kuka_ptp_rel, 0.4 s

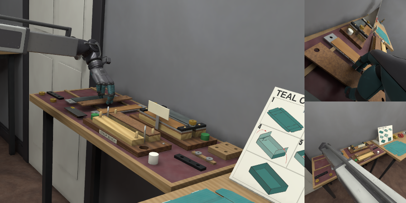R joints -27 81 217 -38 -89 103, 712 205 34, 1 -4 -100, 30 -95 4, 45, tips 15 16 122, 24 76 123, 7 76 123, -8 28 67, -17 30 58. Torso joints 665. Base. Camera 232 -1396 527, 38 88 -28, 92 -37 9

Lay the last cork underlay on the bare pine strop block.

PTP_REL {A1 3.61, A2 3.20, A3 -57.6, A4 -0.83, A5 7.45, A6 -14.35}
GRIP(30.3)
SET_ring({ring_x 0.1, ring_y 0.4, ring_z -2.0})
SET_little({little_x -0.4, little_y 0.9, little_z -0.8})
